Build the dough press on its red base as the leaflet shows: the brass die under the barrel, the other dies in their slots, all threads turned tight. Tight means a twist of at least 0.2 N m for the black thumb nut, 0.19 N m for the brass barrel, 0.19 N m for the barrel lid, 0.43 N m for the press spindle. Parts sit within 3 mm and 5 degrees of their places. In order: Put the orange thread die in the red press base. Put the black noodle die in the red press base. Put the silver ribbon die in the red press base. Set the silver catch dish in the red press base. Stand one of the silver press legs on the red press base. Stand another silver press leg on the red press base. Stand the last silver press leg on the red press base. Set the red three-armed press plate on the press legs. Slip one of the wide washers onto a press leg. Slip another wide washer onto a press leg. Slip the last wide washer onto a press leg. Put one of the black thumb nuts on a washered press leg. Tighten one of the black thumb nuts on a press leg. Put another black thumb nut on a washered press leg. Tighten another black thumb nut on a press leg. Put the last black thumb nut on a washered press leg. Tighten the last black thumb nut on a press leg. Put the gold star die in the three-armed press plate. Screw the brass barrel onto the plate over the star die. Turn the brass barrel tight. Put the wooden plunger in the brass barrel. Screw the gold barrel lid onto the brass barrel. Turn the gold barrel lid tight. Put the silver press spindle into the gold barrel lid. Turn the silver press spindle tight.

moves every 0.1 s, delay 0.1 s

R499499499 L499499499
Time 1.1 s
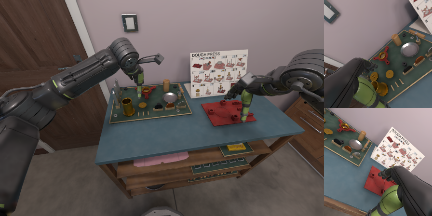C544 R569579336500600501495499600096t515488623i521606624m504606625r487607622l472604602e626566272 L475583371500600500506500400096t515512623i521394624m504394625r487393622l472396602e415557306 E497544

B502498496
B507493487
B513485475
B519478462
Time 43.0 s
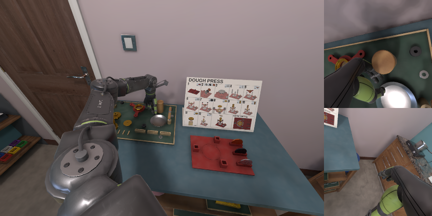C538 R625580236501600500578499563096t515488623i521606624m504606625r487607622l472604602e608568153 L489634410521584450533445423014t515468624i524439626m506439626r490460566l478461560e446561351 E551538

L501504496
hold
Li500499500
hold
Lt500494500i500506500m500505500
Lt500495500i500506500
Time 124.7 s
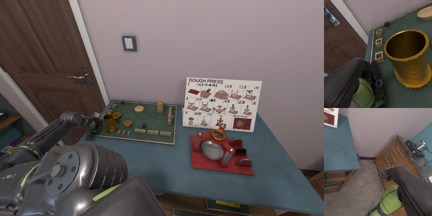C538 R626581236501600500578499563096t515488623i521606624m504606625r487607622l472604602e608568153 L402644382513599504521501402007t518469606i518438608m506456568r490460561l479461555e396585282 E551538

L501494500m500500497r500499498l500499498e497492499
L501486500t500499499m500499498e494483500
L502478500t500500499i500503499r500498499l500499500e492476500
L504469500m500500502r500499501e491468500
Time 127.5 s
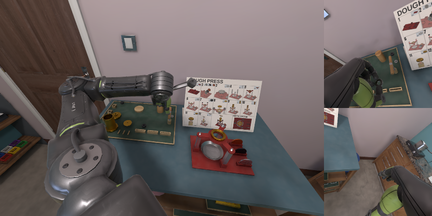C538 R625581236501600500578499563096t515488623i521606624m504606625r487607622l472604602e607568153 L508591362513599504521502402007t518469607i518438608m506456565r490457558l479458552e432556346 E551538

L548508477
Re500500499 L547509475e561495513
L546512475e558485507
L538513478e549486502
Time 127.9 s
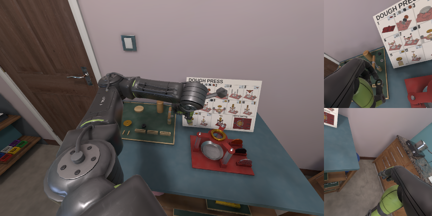C538 R625581236501600500578499563096t515488623i521606624m504606625r487607622l472604602e607568153 L530595352513599504520502402007t518469607i518438608m506456565r490457558l479458552e459555354 E551538

L527515483e536489499
L515512490e520492499
Le508499499
Lt500498499i500504498
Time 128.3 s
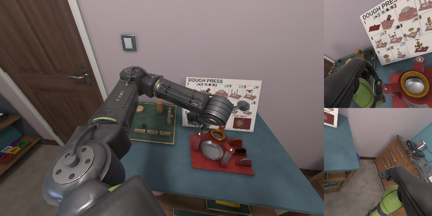C538 R625581236500600500578499563096t515488623i521606624m504606625r487607622l472604602e607568153 L542601345513599505521502402007t518469607i518438608m506456565r490457558l479458552e475550355 E551538

L498499500t500499499m500500502r500501501l500501501
Lr500501502
Lm500500502l500501502
Lm500500502
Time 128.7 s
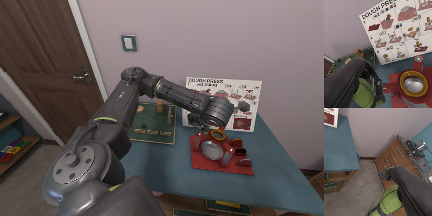C538 R625581236501600500578499563096t515488623i521606624m504606625r487607622l472604602e607568153 L543601345513599504520502402007t518469607i518439608m506456566r490458559l479459553e476551355 E551538

L498499500
hold
hold
hold
L499499499501500500500
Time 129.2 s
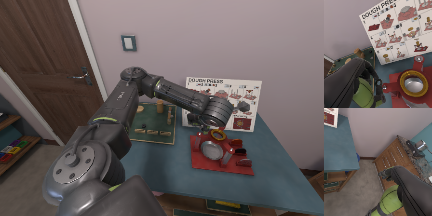C538 R625581236501600500578499563096t515488623i521606624m504606625r487607622l472604602e607568153 L543601345513599504520502402007t518469607i518439608m506456568r490458560l478460554e475551355 E551538

L499501499502499501500e505492499
L499506499e505492499
L499511499e503492499
L499514500e503493499
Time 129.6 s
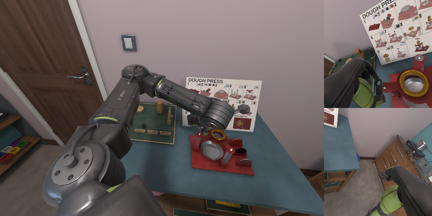C538 R625581236501600500578499563096t515488623i521606624m504606625r487607622l472604602e607568153 L542603345512599506521504402007t518469607i518439608m506456568r490458560l478460554e477549355 E551538

L499513500
L498513500
L498512499
L499507499
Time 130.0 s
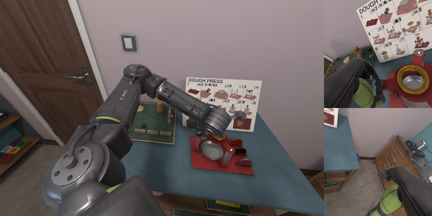C538 R625581236501600500578499563096t515488623i521606624m504606625r487607622l472604602e607568153 L542610345512599506521504402007t518469607i518439608m506456568r490458560l478460554e478548354 E551538

hold
L499499500
hold
Li501503499
Lt500500499i500501500
Lt500501500i500499500
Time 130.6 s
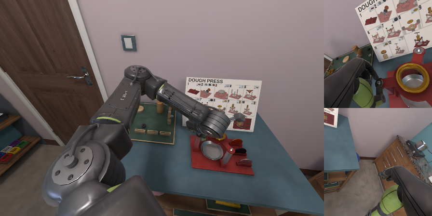C538 R625581236501600500578499563096t515488623i521606624m504606625r487607622l472604602e607568153 L542611344512599506521504402007t518469607i518439608m506456568r490458560l478460554e478549354 E551538

Lt500504500i499497500
Lt499506501i499494500
Lt500503500m500500503r500500502l500500502
L499498500t500501500i500497499m500500504r500500503l500501503
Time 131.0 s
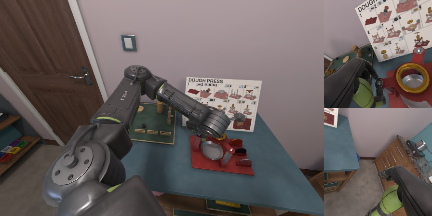C538 R625581236501600500578499563096t515488623i521606624m504606625r487607622l472604602e607568153 L542611344512599506521504402012t517473607i517435609m506456568r490458560l478460554e478549354 E551538

L499493500m500500505l501502503
L499487500r500500502l501501503
L499485500r500500502
L499487499m500500501
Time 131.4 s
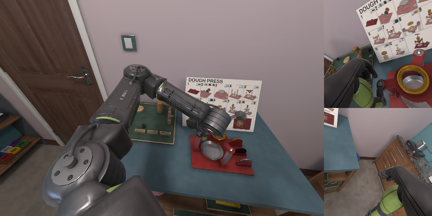C538 R625581236501600500578499563096t515488623i521606624m504606625r487607622l472604602e607568153 L542608345512599506521504402015t517474607i517432608m506456573r490458563l479461558e478548354 E551538

L499492500r500501502l500500501
hold
hold
hold
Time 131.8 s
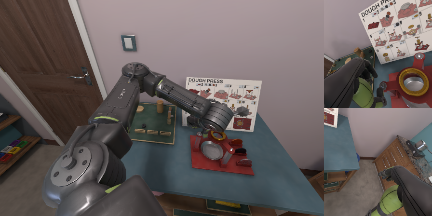C538 R625581236501600500578499563096t515488623i521606624m504606625r487607622l472604602e607568153 L542605345512599506521504402015t517474607i517432608m506456574r490459565l479461560e477547354 E551538

Lt500500501i500499502m500500501
Lt500506509i499491511m499499512
Lt500519516i501477517m498486534
Lt499530515i503468513m499464546
Lt501529508i506474505m501443537
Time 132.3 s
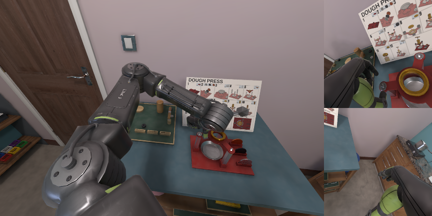C538 R625581236501600500578499563096t515488623i521606624m504606625r487607622l472604602e607568153 L542605345512599506521504402038t518486620i517415623m505451599r490459565l479461560e477547354 E551538

Lt499520501i506487500m502452517
Lt498509498i504495499m501473502
Lm500490499
Lm500496499
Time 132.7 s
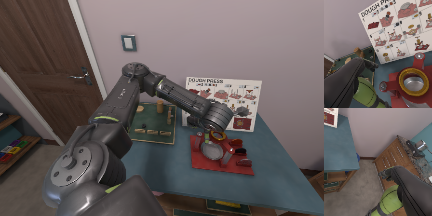C538 R625581236501600500578499563096t515488623i521606624m504606625r487607622l472604602e607568153 L542605345512599506521504402096t516511623i524395624m506396626r490459565l479461560e477547354 E551538

hold
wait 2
L494492509t500494501i500504501m500504500
L487486520t500482502i500512501m500512500
L480487532499500501500i500513501m500512500e465494500
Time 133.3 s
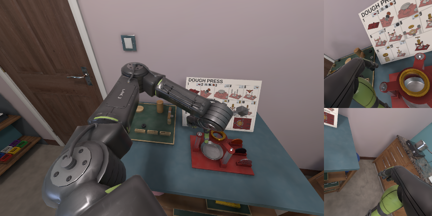C538 R625581236500600500578500563096t515488623i521606624m504606625r487607622l472604602e607568153 L542604346512599506521504402096t515511623i524395625m506394625r490459565l479461560e475546354 E551538

L475492541t500493500i500512500m500512500
L472496546499500502500t500497500i500504500m500505500
L472499547i500504500m500505500
L473501547500500502500t500494500i500501500m500501500
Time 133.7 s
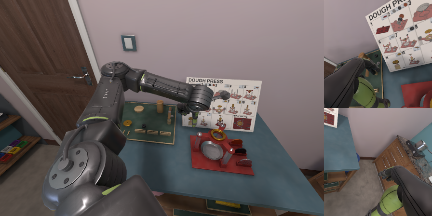C538 R625581236501600500578499563096t515488623i521606624m504606625r487607622l472604602e607568153 L532600363510599504521502402072t515496624i524410626m506409625r490459565l479461560e458547354 E551538

L473502546500500503500t500491500i500502500m500502500r500500498l500499498
L473503545499500503500t500498500r499500500l500499500e478503494
L473504545499500502500t500503500m500502500r500500501
L474504545500500502500l500500501
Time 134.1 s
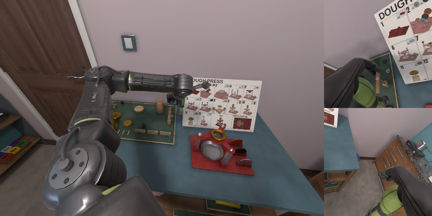C538 R625581236501600500578499563096t515488623i521606624m504606625r487607622l472604602e607568153 L520602383506600502521501402063t515489625i524412626m506411625r490459564l479461558e446549351 E551538

L473506545500500502500
L473507545500500502500
L474508544500500502500
L475510543500500502500
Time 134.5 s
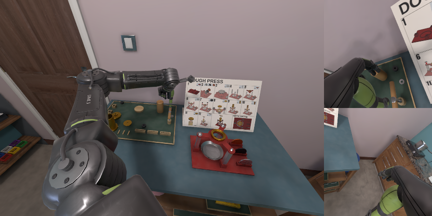C538 R625581236501600500578499563096t515488623i521606624m504606625r487607622l472604602e607568153 L508605404503600501520500402066t515494624i524412626m506412625r490459566l478461559e440552350 E551538

L477513541500500502500e506500502
L482515531
L489515519
L495510508
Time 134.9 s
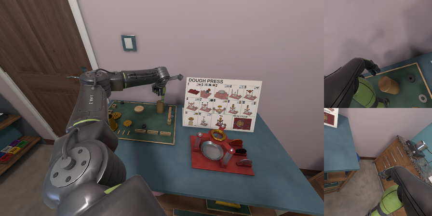C538 R625581236501600500578499563096t515488623i521606624m504606625r487607622l472604602e607568152 L498611421500600500520500402066t515494624i524412626m506412625r490459566l478461559e442553350 E551538

hold
hold
hold
hold
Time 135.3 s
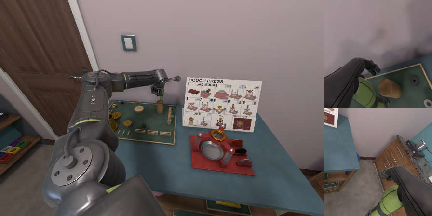C538 R625581236501600500578499563096t515488623i521606624m504606625r487607622l472604602e607568152 L497614424500600500520500402066t515494624i524412626m506412625r490459566l478461559e443553350 E551538

hold
L501499498
hold
L501498498
L500498498
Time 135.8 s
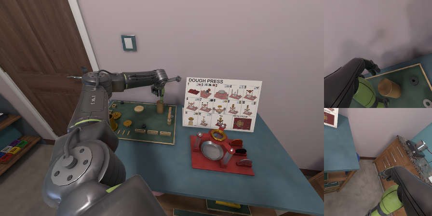C538 R625581236501600500578499563096t515488623i521606624m504606625r487607622l472604602e607568152 L497614423500600500520500402066t515494624i524412626m506412625r490459566l478461559e443553350 E551538

hold
hold
L499506498t500495500i500504500m500505500
L499513497
L499516498i500504500m500505500
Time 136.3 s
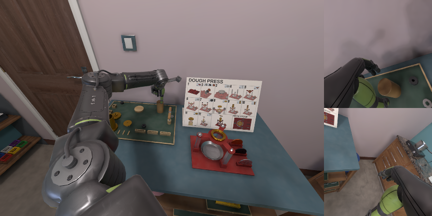C538 R625581236501600500578499563096t515488623i521606624m504606625r487607622l472604602e607568153 L497615423500600500520500402065t515493625i524413626m506413625r490459566l478461559e443554350 E551538

L499514499500500500500t500496500i500505500m500505500
L499508499t500496500m500505500
Lt500496500i500505500m500505500
Lt500496500i500505500m500505500
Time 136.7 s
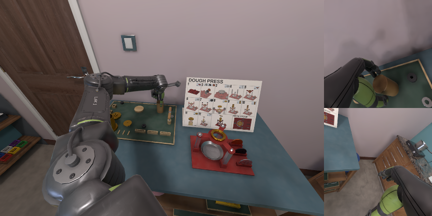C538 R625581236501600500578499563096t515488623i521606624m504606625r487607622l472604602e607568152 L497621423500600500521500402052t515487625i524419626m506420625r490459566l478461559e443555351 E551538

Lt500496500i500505500m500505500
Lt500496500i500505500m500505500
Lt500496500i500505500m501500500
Lt500501500i500502500
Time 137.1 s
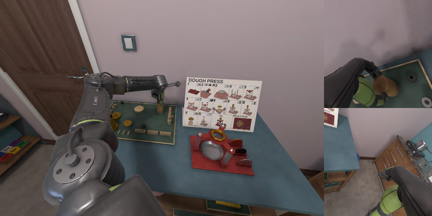C538 R625581236501600500578499563096t515488623i521606624m504606625r487607622l472604602e607568152 L497621423500600500520500402043t515484625i524425626m506425625r490459566l478461559e443555351 E551538

Lt500493499i500503499m500504499r500500499
Lt501485497i499507498m499508498r500500497l500500497
Lt501478495i499510498m499510497l501500497
Lr500500497
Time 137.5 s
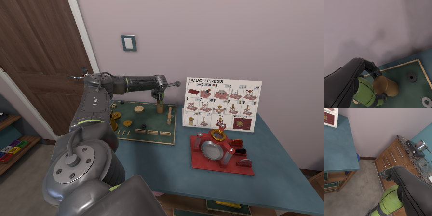C538 R625581236501600500578499563096t515488623i521606624m504606625r487607622l472604602e607568152 L497621423500600500520500402041t515483624i524426625m506426625r490459565l478461559e443555351 E551538

Li499511498m500511497r500500497l501499498
Ll500500498
Lr499500497l500500498
Lt502480496r499500497l500500498
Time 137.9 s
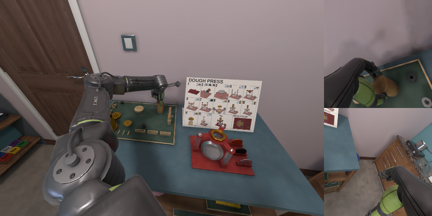C538 R625581236501600500578499563096t515488623i521606624m504606625r487607622l472604602e607568152 L497621423500600500520500402040t515481624i524426625m506426625r491459561l479460555e443555351 E551538

L499497499
Lr500499497l500499498
hold
hold
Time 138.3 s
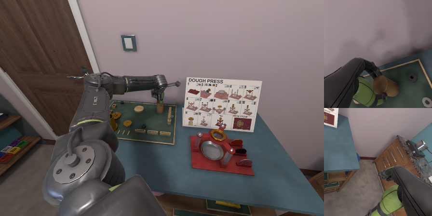C538 R625581236501600500578499563096t515488623i521606624m504606625r487607622l472604602e607568152 L497621423500600500521500402040t515482624i524427625m506427625r490459558l478460553e443555351 E551538

L500491499r500499499l500499499
L499484500
L493485504
L487489508r500499499l500500499
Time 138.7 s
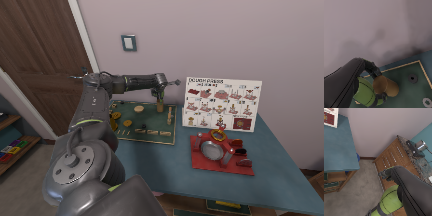C538 R625581236501600500578499563096t515488623i521606624m504606625r487607622l472604602e607568152 L497618423500600500520500402040t515482624i524427625m506427625r490458556l478458552e443555350 E551538

L487497508
L489503506
L494503503
L498500500
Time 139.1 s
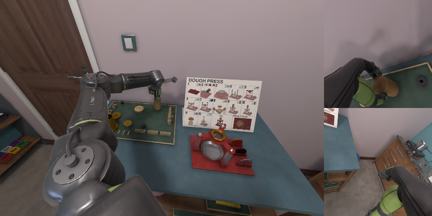C538 R625581236501600500578499563096t515488623i521606624m504606625r487607622l472604602e607568152 L492617427500600500520500402040t515482624i524427625m506427625r490457556l478458551e441555350 E551538

hold
hold
L500499500499500500500
L500501500
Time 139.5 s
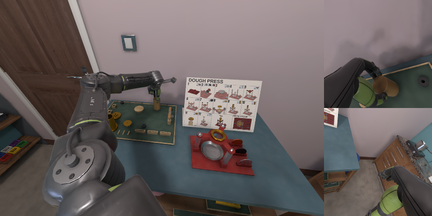C538 R625581236501600500578499563096t515488623i521606624m504606625r487607622l472604602e607568152 L491617427500600500520500402040t515482624i524427625m506427625r490457556l478458551e441555350 E551538

L500502500499500499500
L500502499
L500505499500500500500
L500507498
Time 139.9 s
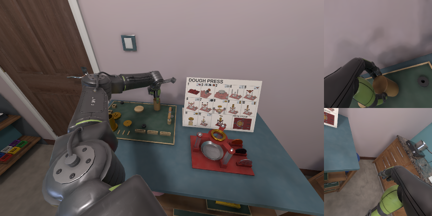C538 R625581236501600500578499563096t515488623i521606624m504606625r487607622l472604602e607568152 L491619427501600498521498402040t515482624i524427625m506427625r490457556l478458551e442555350 E551538

L500504498
L500500499
hold
hold
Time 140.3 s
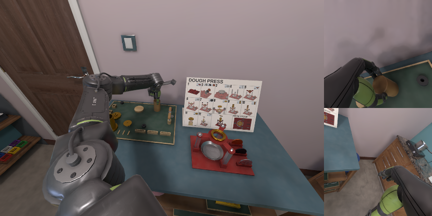C538 R625581236501600500578499563096t515488623i521606624m504606625r487607622l472604602e607568152 L491621427501600498521498402040t515482624i524427625m506427625r490457556l478458551e442556350 E551538

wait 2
Lt500490498i499505499m500505499
Lt500499500i500500501m500501500
Lt500502500i500498500m500498500
Lt500504500i500496500m500496500
Lt500507500i500492500m500492500r500501502l500501501
L500497499i500493500m500493500r500502506l501503503
L500488499t500503500i500496500r500501505l501502505
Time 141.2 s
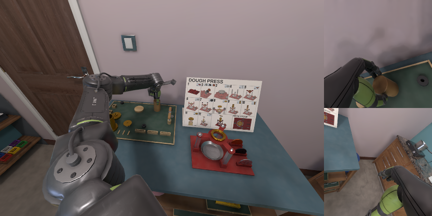C538 R625581236501600500578499563096t515488623i521606624m504606625r487607622l472604602e607568152 L491621427501600499521498402049t515486624i524422626m506422625r490458556l478459551e442556350 E551538

L500478499m500499500r500501503
L500474498t500499500r500500502e498491498
L499477498r500500502l500499503
L499486499r500500502
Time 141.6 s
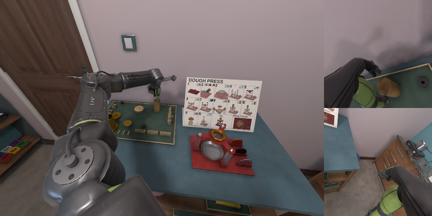C538 R625581236501600500578499563096t515488623i521606624m504606625r487607622l472604602e607568152 L491614427501600499520498402056t515489624i524418626m506418625r490459561l478461556e442554350 E551538

Lr500500502l500500502
Lr500500502l500500501
L500498499r500500502
Ll501500501
